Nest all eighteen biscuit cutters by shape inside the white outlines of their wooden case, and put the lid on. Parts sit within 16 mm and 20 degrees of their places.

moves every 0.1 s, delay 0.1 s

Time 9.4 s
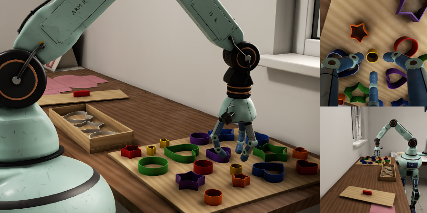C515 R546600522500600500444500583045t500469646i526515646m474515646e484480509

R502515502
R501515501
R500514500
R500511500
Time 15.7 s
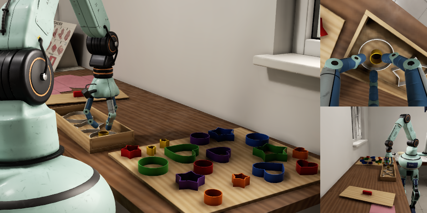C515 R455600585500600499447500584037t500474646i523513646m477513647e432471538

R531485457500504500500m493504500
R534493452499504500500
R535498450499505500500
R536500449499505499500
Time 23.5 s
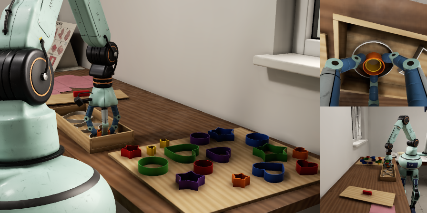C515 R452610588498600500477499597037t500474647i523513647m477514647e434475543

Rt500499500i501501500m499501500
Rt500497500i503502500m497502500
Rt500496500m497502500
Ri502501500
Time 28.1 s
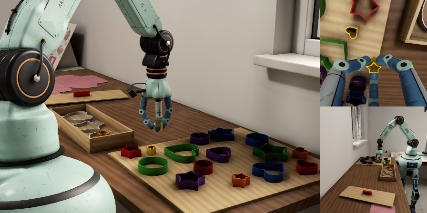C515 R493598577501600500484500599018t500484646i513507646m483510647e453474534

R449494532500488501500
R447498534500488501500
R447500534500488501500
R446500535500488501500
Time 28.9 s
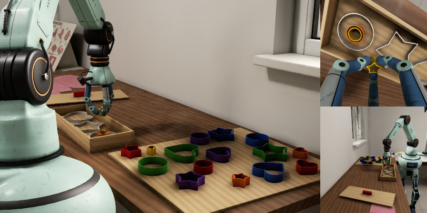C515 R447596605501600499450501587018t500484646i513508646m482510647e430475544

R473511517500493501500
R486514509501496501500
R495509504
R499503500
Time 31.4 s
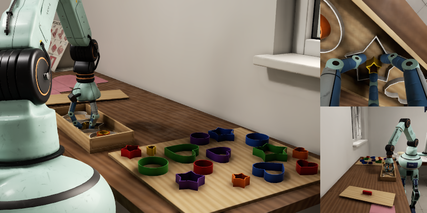C515 R436610612500600502435498576033t500475646i521512646m478513647e425484553

hold
R500489500
R502477499
R508470493
R515470485500501500500t500494500i506503500m495503499
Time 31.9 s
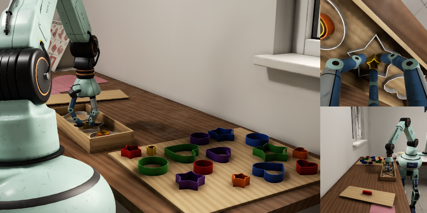C515 R436605612500600502435498576033t500475646i521512646m479513647e425482550

R526476475t500485500i514508500m486508499
R536483466499502500500t500486500m487507500
R542491460
R543497459499502500500
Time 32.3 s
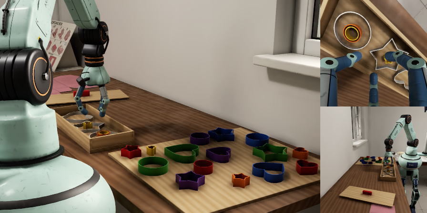C515 R447595601500600502436498577057t500463647i531518646m469518646e429472540

R544500458
R544500458499502499500
R544500458
R545500457499502500500
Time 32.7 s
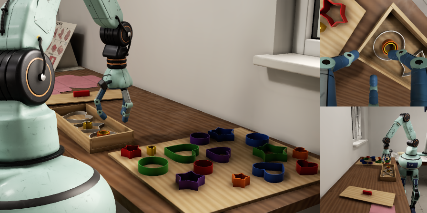C515 R466594583499600502438498578064t500460646i535520646m465520647e437468532

R545500458
R545500458499502499500
R544500458499502499500
R544501458
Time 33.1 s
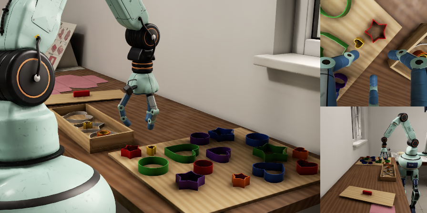C515 R486594565499600502440498580064t500460646i535520646m465520647e446466525

R544501458499502499500
R545501457
R545501457499502499500
R545503458
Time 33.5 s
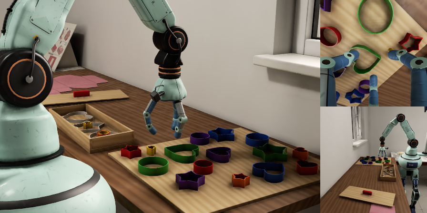C515 R506594546500600502442498581064t500460646i535520646m465520647e456466518

R541509462499501500500
R534515468499502500500
R522519480
R510518491
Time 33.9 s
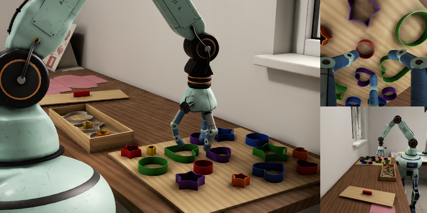C515 R523597529499600501444498583064t500460646i535520646m465520647e469470512

R503511498
R500504500499500499500
hold
hold
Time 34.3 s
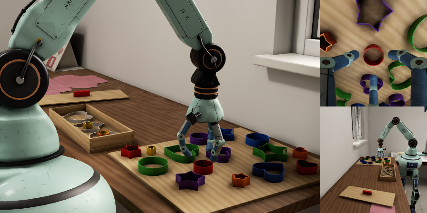C515 R526602527499600501445499583064t500460646i535520646m465520647e473473513

R501507500
R501514500
R500516500
R500514500
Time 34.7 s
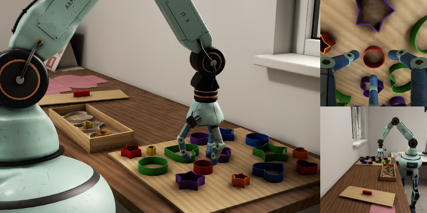C515 R526605527500600500445500583064t500460646i535520646m465520647e475475514

R500511500
R500508500t500505500i496498500m504498500
R500505500
Rt500505500i496498500m504498500
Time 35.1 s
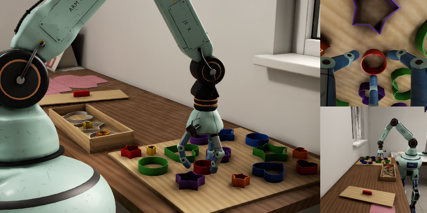C515 R526610527500600500444500583063t500461646i534520646m466520647e478478515

Rt500505500i496498500m504498500
R500500500t500505500i496498500m504498500
Rt500505500i496498500m504498500
Rt500505500i496498500m504497500
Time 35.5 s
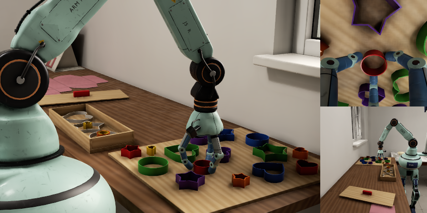C515 R526611527500600500444500583051t500468646i529517646m471517647e478478515

R500498500t500501500i498499500m502498500
R499489500t500504498i494496498m506496498
R498479502t500505498i493496498m508495497
R492471507t500507498i492495498m509495497
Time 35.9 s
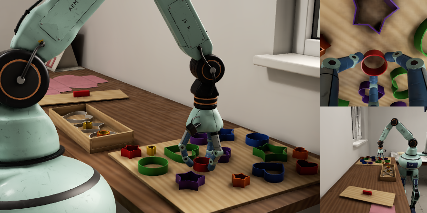C515 R526608527500600500445500583048t500469646i528516646m472516647e477477515

R484470514i493496498
R473476523m508496498
R463484531
R457491535
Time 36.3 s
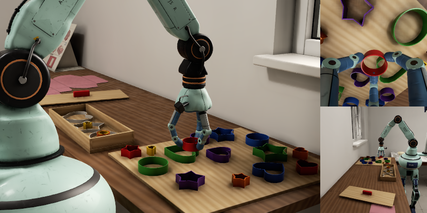C515 R517596535500600500445500583047t500470646i528516646m473516647e466469514

R456496537
R455499538500500501500
R454501538
R454501539500500501500
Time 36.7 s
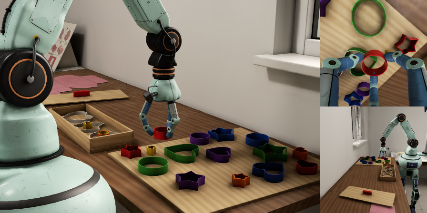C515 R497595551500600499445501583047t500470646i528516646m473516647e453465520

R454500538
R454500538
R455500538
R454501539m507494498
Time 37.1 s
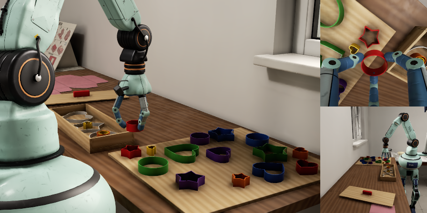C515 R479595566500600499445501583047t500470646i528516646m473516647e442465526

R455501538500500501500
R459503535
R465506530
R477511519
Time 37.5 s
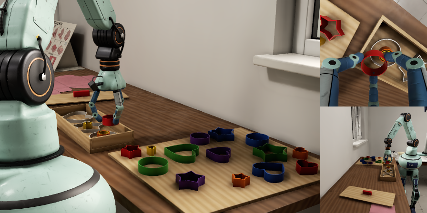C515 R457595583500600498445501583047t500470646i527516646m472516647e433467533

R488514510
R496510505
hold
hold
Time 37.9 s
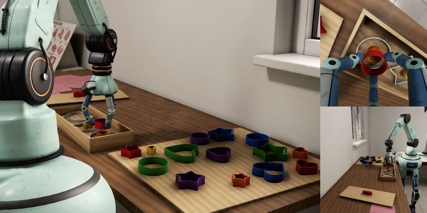C515 R452600587499600499445501583047t500470646i527516646m472516647e431471538

hold
R501503499
R501507499501500500500
R500509500
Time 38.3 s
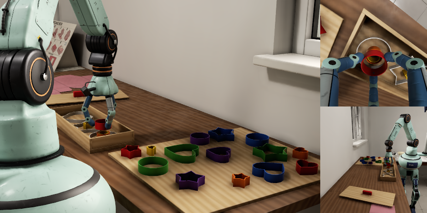C515 R453600587499600499445500583047t500470646i527516646m472516647e432471538

R500509500m508495497
R500508500
R500506500
R500507500
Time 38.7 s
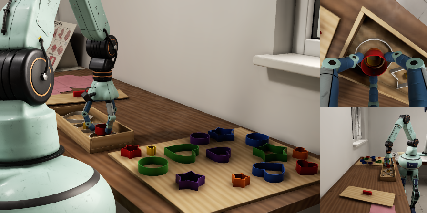C515 R453604587499600500445500583047t500470646i528516646m472516647e433473540

R500508499
R500507499
R500505500t500504499i495497498m506497498
R500503500t500501500i498499500m502499500
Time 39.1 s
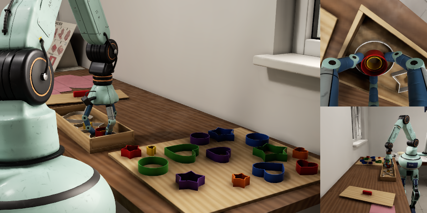C515 R453607587499600500445500583047t500470647i528516646m472516647e433474542

Rt500499500i501501500m499500500
Rt500497500i503502500m497501500
Rt500496500i503502500m496502500
hold
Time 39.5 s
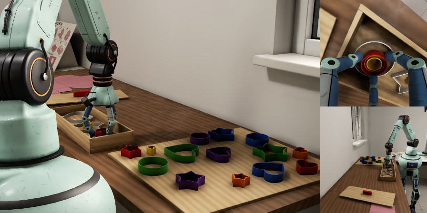C515 R453608587499600500445500583052t500467647i530517647m470517647e433475542

Rt500498500m499501500
Rt500499500
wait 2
R500489500
R502478498
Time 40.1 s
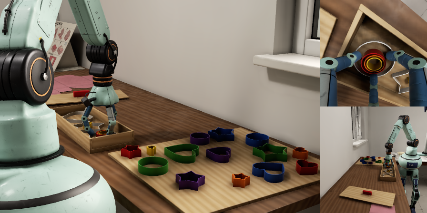C515 R453607587499600500445500583056t500464647i531518647m469518647e433475542

R510473491
R520474483500501500500t500501500i499499500m501499500
R531481474t500505499i495497499m505497499
R540489466500501500500t500503500i497498500m503498500
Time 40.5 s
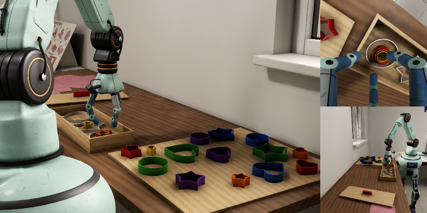C515 R459596582499600500445499584055t500465647i531518647m469518647e433468534

R545495462499502500500t500504499i496497499m505497499
R546498461t500500501i501500500m501500500
R546500460t500500501i500500501
R545501460500501499500t500499500
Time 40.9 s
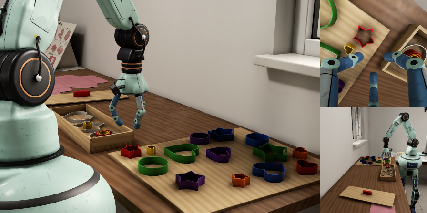C515 R479594565499600500447499585047t500468647i528516646m473516646e441465526

R546501460500502499500
R547501460m499500500
R547501461499501499500i500500499
R547500461499502499500
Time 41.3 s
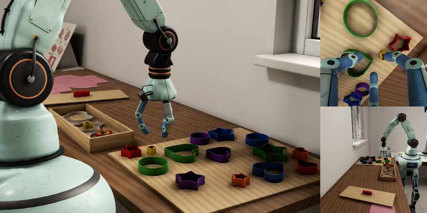C515 R499594548499600501449499586048t500468646i528516647m473516646e451465520

R545501461
R546501461499501499500
R547501460
R546501461500501499500
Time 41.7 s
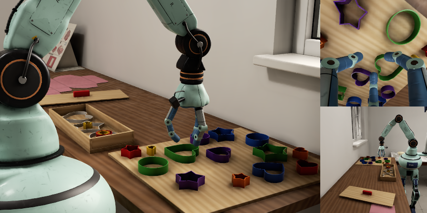C515 R519594531499600500450499587048t500468646i528516646m472516646e463467513

R546501461500502499500
R545503462
R542508464499501499500
R535513470499501499500
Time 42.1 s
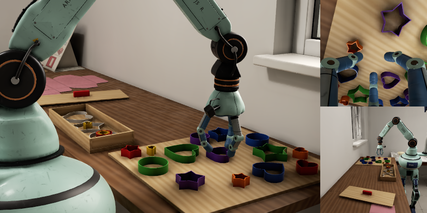C515 R539595514499600501452499588049t500468646i528516646m472516646e476472505

R522517482
R510518492
R503511498
R501503500
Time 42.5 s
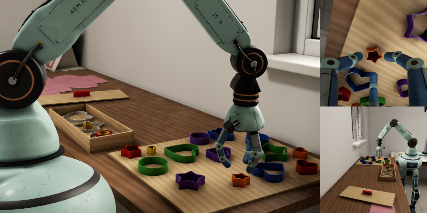C515 R547602507499600500453500588049t500468646i528516646m472516646e486479501

hold
hold
R500507500
R501514499
R501516499
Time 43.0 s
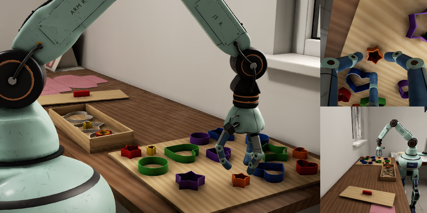C515 R547602507500600500453500588049t500468646i528516646m472516646e487480501

R500514500
R499512500
R500508500t500505500i496498500m504498500
R500504500
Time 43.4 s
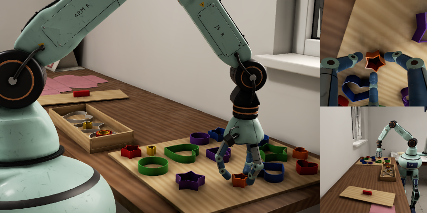C515 R548609506500600500453500588049t500468646i528516646m472516646e490483502

R500502500t500505500m504498500
Rt500505500i496498500m504498500
Rt500505500m504498500
Rt500505500i496498500m504498500
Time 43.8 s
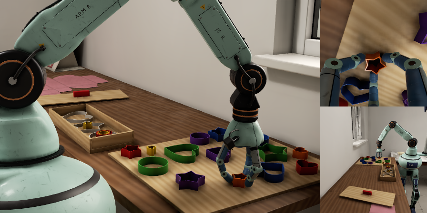C515 R548611506500600500453500588039t500473646i524514646m476514646e490484502

Rt500505500i496498500m504497500
R500498500t500499500i501500500m504497500
R500489500t500502499i497497499m503498499
R498478502500499500500t500505498i492495497m506497497
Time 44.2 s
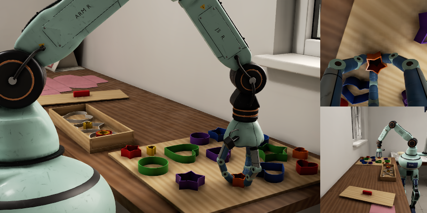C515 R548610506500600500453500588032t500478647i522513647m480511647e490484502

R491471508500497500500t500506498i492496497
R483471517500496500500t500506498i492496497m506498497
R472477528500495500500i492495497m505499498
R463485537500494501500i493495497
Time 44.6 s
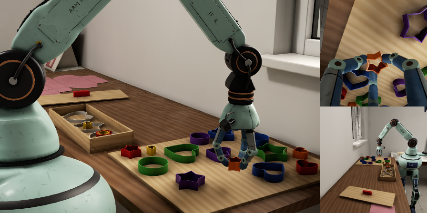C515 R545601509500600500450500587029t500479646i521513647m482509646e482476503

R458492541500494501500
R456497542500493500500
R455500543500493500500
R456500543500494501500
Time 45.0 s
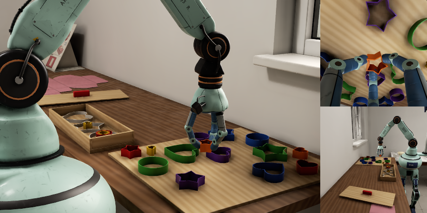C515 R526595527501600500442501581028t500479646i521513647m482509645e469469511

R456500543500494501500
R456500543500493501500
R456500544501493501500i493493496m504500499
R456500543501494501500
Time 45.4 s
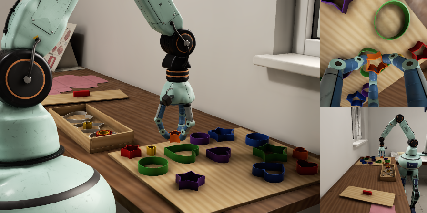C515 R506595546501600499434501575028t500479646i521513647m482509645e457467520

R455500543500494501500
R456500543500493501500
R456500544501493501500
R456500544501494501500
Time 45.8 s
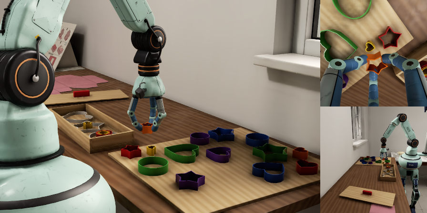C515 R487595564501600499427501568028t500479646i521513646m483509645e446467527

R456500544500494501500
R456501545500493501500m503501499
R457501544501493501500
R457501543501494501500
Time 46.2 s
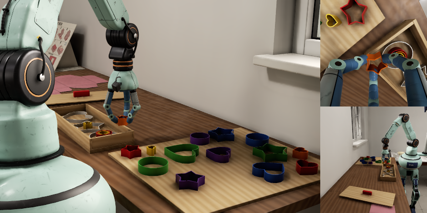C515 R467595583500600498420501561028t500479646i522513646m483510645e437469534

R456500543501494501500
R457501544501493501500
R461503540500494501500
R466506534500495501500
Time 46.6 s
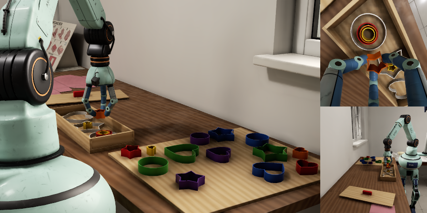C515 R448595602500600499415501552028t500479646i522513646m482510645e429474542

R478511522501496500500
R489514511
R496510504501499501500t500504499i493495498m503500500
R499504501t500503499i494496498m502501500
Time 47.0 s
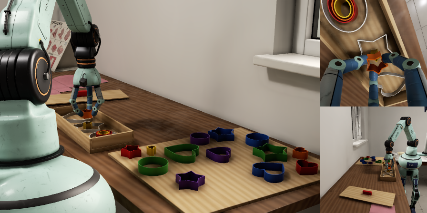C515 R437599612501600499412501547028t500479646i522513646m482510645e425480549

hold
Ri493495497
R501500500
R502503501500501501500
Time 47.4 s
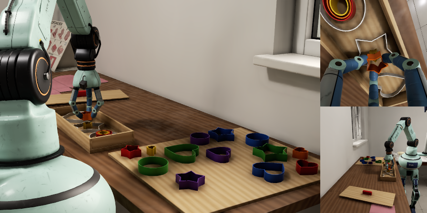C515 R437600613500600499412500547029t500479646i522513647m482510646e425481550

R503507502500502501500
R503507502500502501500
R501506501
R500506500
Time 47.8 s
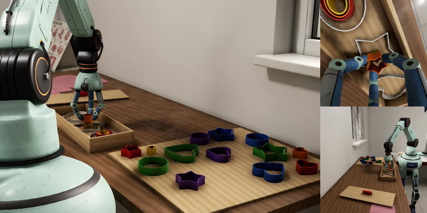C515 R438603613498600499413499549029t500479646i522513647m482510646e426482551

R500507500
R500507499500501500500
R500507499500502500500
R500507499
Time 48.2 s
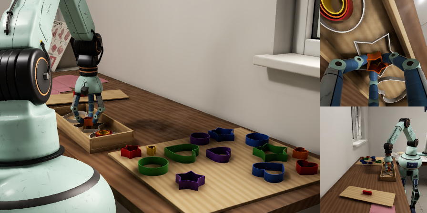C515 R438606613498600499413499550029t500479646i522513647m482510646e426484552

R499506499500501500500t500502499i495497498m501500500
R499504499t500501500i498499500
Rt500499500i501500500m499501500
Rt500497500i503501500m497502500
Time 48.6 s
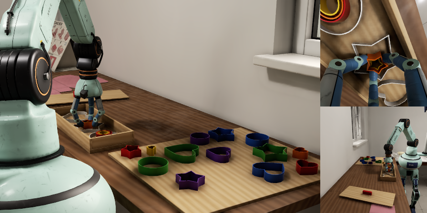C515 R437608613498600499414499551030t500479646i523514647m481510646e426485553

Rt500495500i504502500m495503500
Rt500492500i505503499m495503500
Rt500494500i501501500m496503500
Rt500497500i499499500
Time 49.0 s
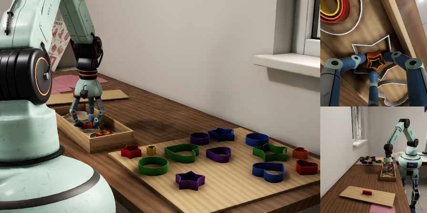C515 R437608613498600499414499551041t500472647i527516647m477513646e426485553

hold
hold
R500489500
R502478499
R512473496500501500500
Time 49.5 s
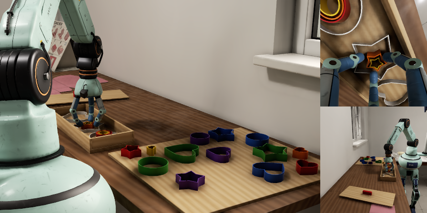C515 R437606613498600499414499551043t500471647i526515647m475515646e426484552

R523474493t500494500i505503500m494503500
R537481488500501500500t500484500i514508500m486508500
R550488484500502499500
R556494482m491505500
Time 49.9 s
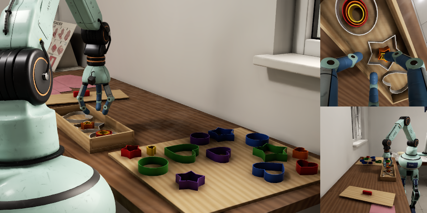C515 R447596610498600499415499552055t500464647i531517647m470518646e430478546

R556498482499502500500
R556500481i501501500
R557500481500502499500
R557500482
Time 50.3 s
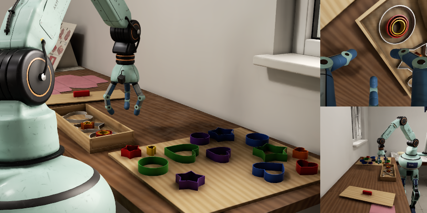C515 R472594602498600499416499554074t500455647i539522647m461523646e441477543

R557500482500502499500
R557501481500502499500
R557500481
R556501482500501499500
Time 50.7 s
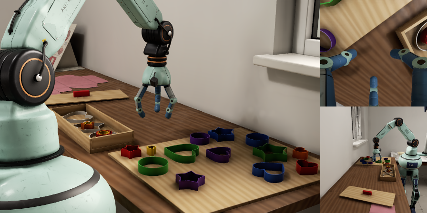C515 R494594595498600499417499556074t500455647i539523647m461523646e454480541

R555503482500502499500
R550508484
R543514486501501499500
R527517491501501499500
